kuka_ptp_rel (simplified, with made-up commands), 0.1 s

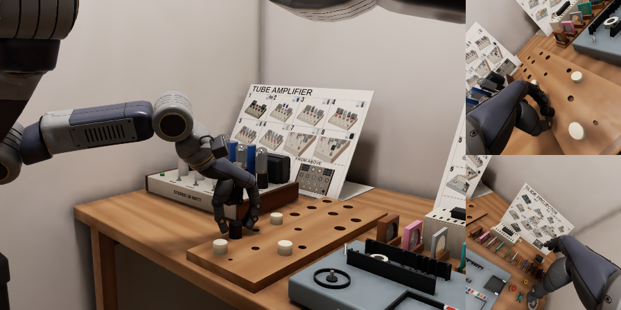R joints 65 79 -52 105 67 -98 27, 481 -313 332, 0 0 -100, 100 0 0, 96, tips 15 -12 123, 21 106 124, 4 106 125, -13 107 122, -28 104 102. L joints 83 40 -113 118 18 -65 31, 405 161 44, 0 0 -100, -97 24 0, 34, tips 15 -22 124, 24 -71 126, 6 -71 125, -10 -40 66, -22 -39 59. Torso joints 619. Base. Camera -147 -355 342, 71 67 -22, 69 -73 0

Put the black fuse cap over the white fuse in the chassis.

L: GRIP(29.6)
L: SET_thumb({thumb_x -0.2, thumb_y -3.8, thumb_z -0.1})
L: SET_index({index_x 0.0, index_y 5.2, index_z 0.0})
L: SET_middle({middle_x 0.0, middle_y 4.2, middle_z -0.1})
